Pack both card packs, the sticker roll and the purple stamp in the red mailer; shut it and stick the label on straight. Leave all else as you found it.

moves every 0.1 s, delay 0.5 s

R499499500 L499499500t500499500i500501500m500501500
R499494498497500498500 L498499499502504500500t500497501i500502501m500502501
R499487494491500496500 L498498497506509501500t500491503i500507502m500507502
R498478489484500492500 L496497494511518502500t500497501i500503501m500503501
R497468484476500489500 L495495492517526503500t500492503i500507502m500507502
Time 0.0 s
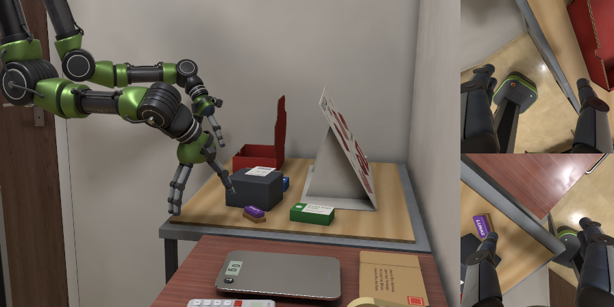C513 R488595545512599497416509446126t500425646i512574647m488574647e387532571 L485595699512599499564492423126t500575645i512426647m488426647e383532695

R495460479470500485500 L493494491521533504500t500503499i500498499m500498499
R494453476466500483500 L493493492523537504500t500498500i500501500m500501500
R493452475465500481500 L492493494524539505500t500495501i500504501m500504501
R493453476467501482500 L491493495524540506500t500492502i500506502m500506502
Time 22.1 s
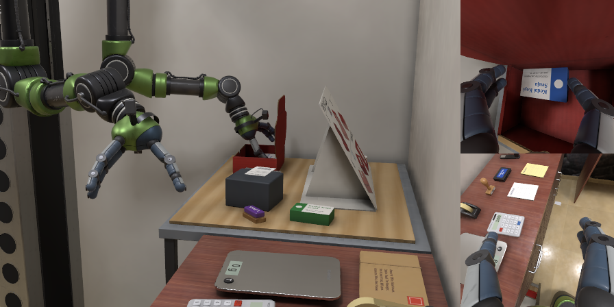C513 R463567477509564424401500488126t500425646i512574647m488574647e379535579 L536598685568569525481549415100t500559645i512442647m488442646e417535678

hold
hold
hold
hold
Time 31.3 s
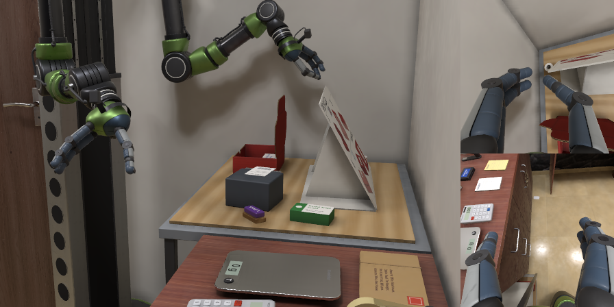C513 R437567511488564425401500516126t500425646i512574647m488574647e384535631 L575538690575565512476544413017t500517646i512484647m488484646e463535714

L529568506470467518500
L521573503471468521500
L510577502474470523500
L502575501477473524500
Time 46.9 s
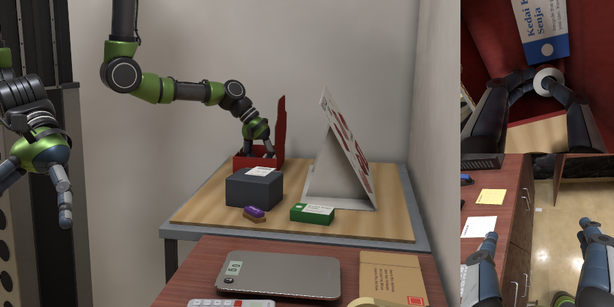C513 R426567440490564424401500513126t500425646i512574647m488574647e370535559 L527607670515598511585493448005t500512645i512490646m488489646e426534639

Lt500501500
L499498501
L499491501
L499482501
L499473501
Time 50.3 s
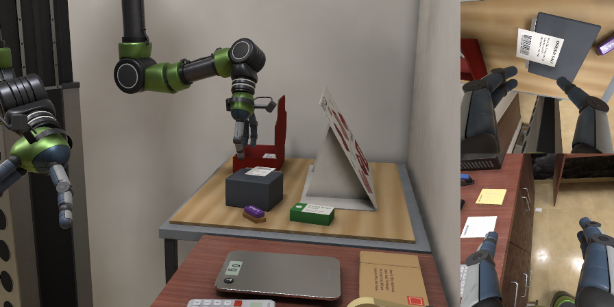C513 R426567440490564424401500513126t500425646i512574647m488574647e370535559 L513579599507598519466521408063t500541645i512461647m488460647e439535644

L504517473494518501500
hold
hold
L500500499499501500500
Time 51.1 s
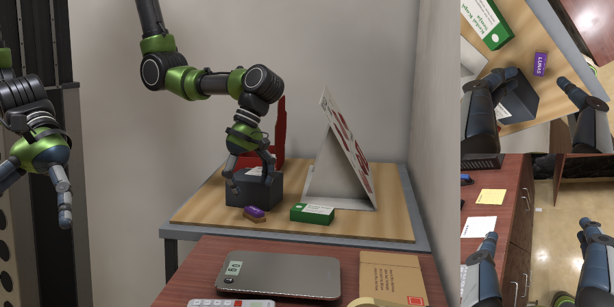C513 R426567440490565424401500513126t500425646i512574647m488574647e370535559 L515592563515598509415518451063t500541645i512461647m488460647e459531626

L502525503t500495500i500505500m500505500
L502527503t500495500i500505500m500505500
L502528503t500495500i500505500m500505500
L502527502t500499500i500501500m500501500
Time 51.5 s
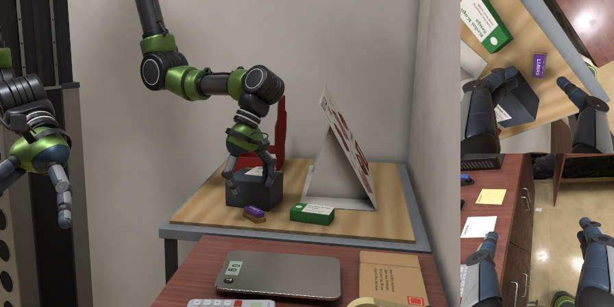C513 R426567440490564424401500513126t500425646i512574647m488574647e370535559 L515592562515598508414517452063t500541645i512461647m488460647e459531625

L501525502t500495499i500504499m500504499
L501522502t500498500i500502500m500502500
L500515502t500494499i500505499m500505499
Lt500500501i500501500m500501500
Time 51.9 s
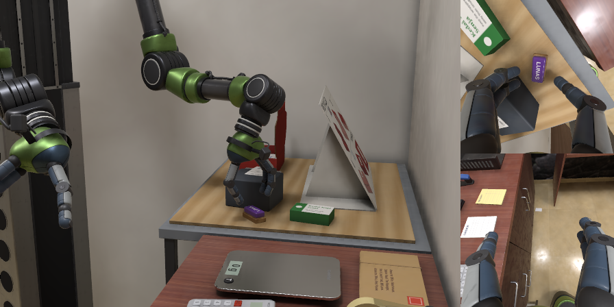C513 R426567440490565424401500513126t500425646i512574647m488574647e370535559 L516598563515598509414517452053t500535645i512466647m488465647e460530625

Lt500501500
hold
hold
hold
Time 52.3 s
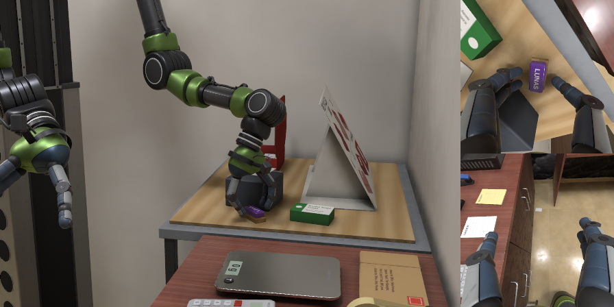C513 R426567440490565424401500513126t500425646i512574647m488574647e370535559 L517606563515598509414517452045t500531645i512469646m488469646e461530624

Lt500497501i500503501m500503501
Lt500489501i500511501m500511501
Li500511500m500511500
Lt500497499i500502499m500502499
Lt500493497i500506498m500506498
Lt500487495i500510497m500510497
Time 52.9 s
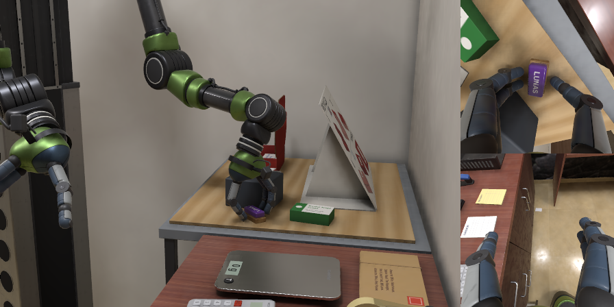C513 R426567440490565424401500513126t500425646i512574647m488574647e370535559 L517608563515598508414517452042t500529645i512471646m488470646e461530624

Lt500484494i500513496m500513496
hold
Li500512496
hold
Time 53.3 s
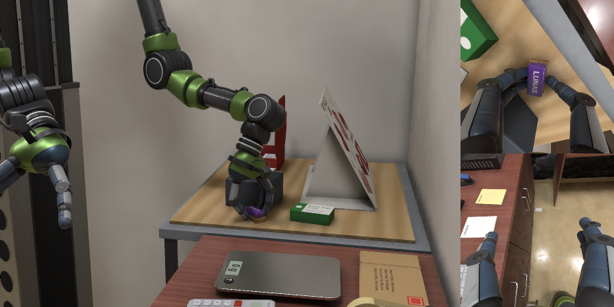C513 R426567440490565424401500513126t500425646i512574647m488574647e370535559 L517608563515598508414517452027t500522646i512478647m488478647e461530624

L500497501m500512496
L500488501
L501475500500500499500
L504462498499505493500
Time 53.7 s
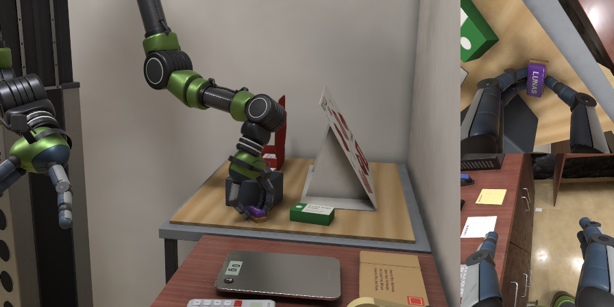C513 R426567440490564424401500513126t500425646i512574647m488574647e370535559 L517608563515598508414517452023t500520644i512479646m488479646e461530624

L507453497498510485500
L510449501498518477500
L511447508499525472500
L510451523502530471500
L508457537506534472500
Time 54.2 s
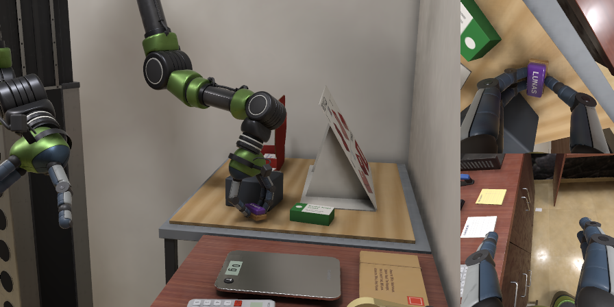C513 R426567440490565424401500513126t500425646i512574647m488574647e370535559 L517606563515598508414518452023t500520644i512479646m488479646e461530624

L506466554510537475500
L505474567513539479500
L503483577516540485500
L501489583517541489500
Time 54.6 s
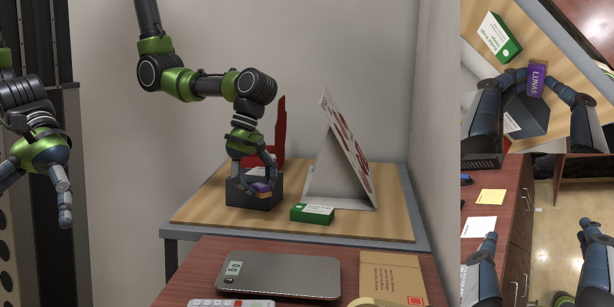C513 R426567440490564424401500513126t500425646i512574647m488574647e370535559 L520592563535594503413533464023t500520644i512479646m488479646e455532629

L498495585518542494500
L496499585518542497500
L494502584518543500500
L494504583518543503500
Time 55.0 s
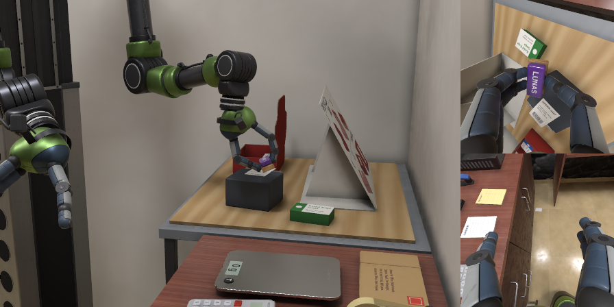C513 R426567440490565424401500513126t500425646i512574647m488574647e370535559 L524580576558581491419558500023t500520644i512479646m488479646e443535640

L493506582518543505500
L492507582518542507500
L492507583518542508500t500487496i500513496
L493508584518541510500
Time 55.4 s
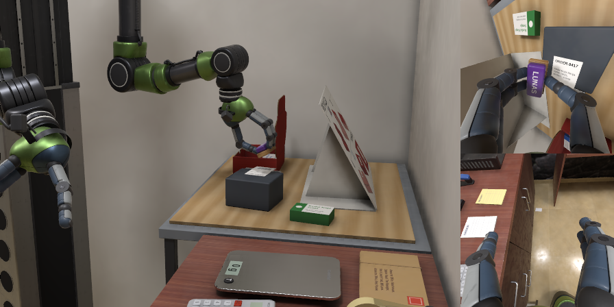C513 R426567440490564424401500513126t500425646i512574647m488574647e370535559 L524577600559578478434562543023t500520644i512479646m488479646e430534650

L493508585517540512500
L494507586517537513500
L495505585516534514500
L495505582515531514500
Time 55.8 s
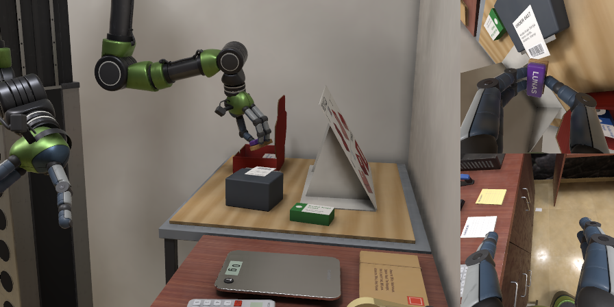C513 R426567440490565424401500513126t500425646i512574647m488574647e370535559 L522578624543584469460549578023t500520644i512479646m488479646e422533649

L496510570512525512500
L497516555510520510500
L498524535
L499527519
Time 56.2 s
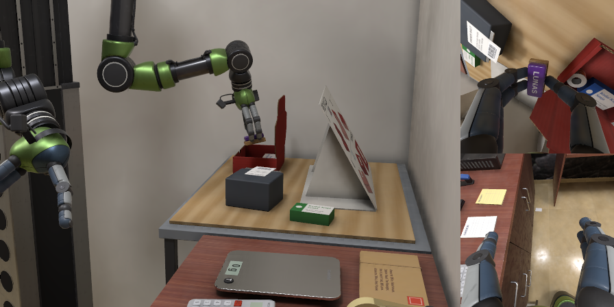C513 R426567440490565424401500513126t500425646i512574647m488574647e370535559 L520581649520593470493532595023t500520645i512480646m488480646e425534644

L499522508
L499513503501501500500
hold
hold
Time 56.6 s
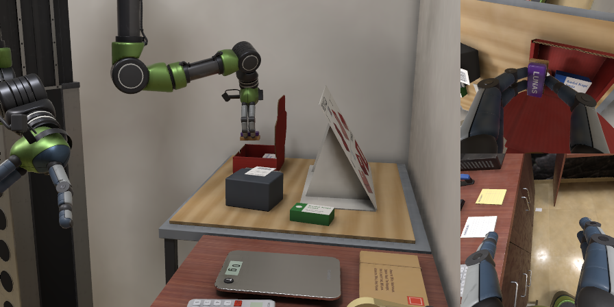C513 R426567440490564424401500513126t500425646i512574647m488574647e370535559 L518583671500598480518520596023t500520645i512480646m488480646e433535643

hold
hold
L500508501
L500516502500501500500
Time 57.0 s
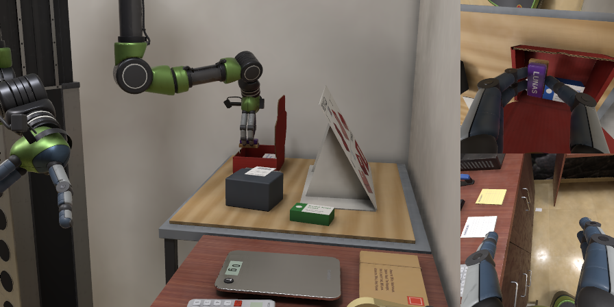C513 R426567440490564424401500513126t500425646i512574647m488574647e370535559 L518590676496598483523518596023t500520645i512480646m488480646e434535643

L500523502
L500526502
L499526501
L499524501
L499522500
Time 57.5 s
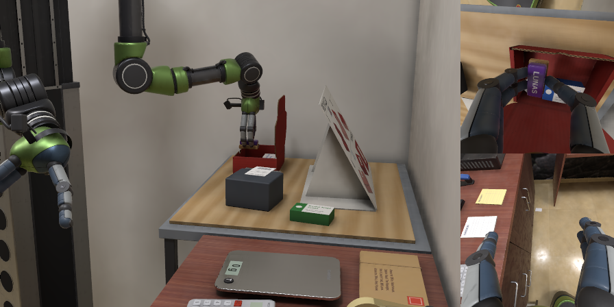C513 R426567440490564424401500513126t500425646i512574647m488574647e370535559 L518591676496599483523517596023t500520645i512480646m488480646e434535643

L499519500
L499517500
L499514500
hold
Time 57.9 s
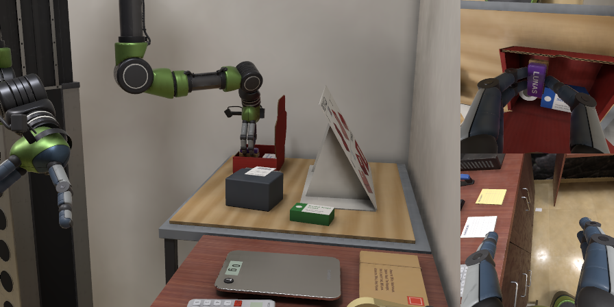C513 R426567440490564424401500513126t500425646i512574647m488574647e370535559 L519598677495598483524517595023t500520645i512480646m488480646e435535643

L500505501
hold
hold
hold
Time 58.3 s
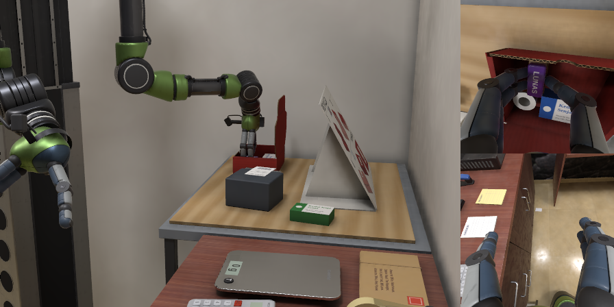C513 R426567440490564424401500513126t500425646i512574647m488574647e370535559 L518605677496598483524517595023t500520645i512480646m488480646e435535644

L499499500
hold
hold
hold
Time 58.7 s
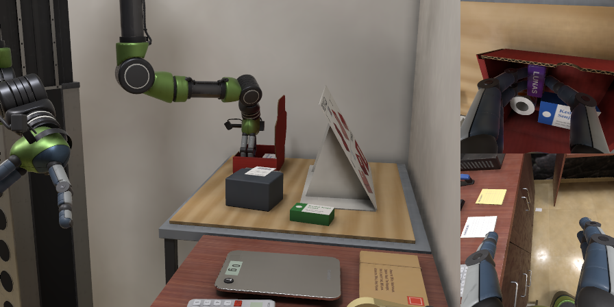C513 R426567440490564424401500513126t500425646i512574647m488574647e370535559 L519607677496599483524517595023t500520645i512480646m488480646e435535644

L499499499
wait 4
Lt500493498i500506498m500506498
Lt500499500i500501500m500501500
Lt500501500i500498500m500498500
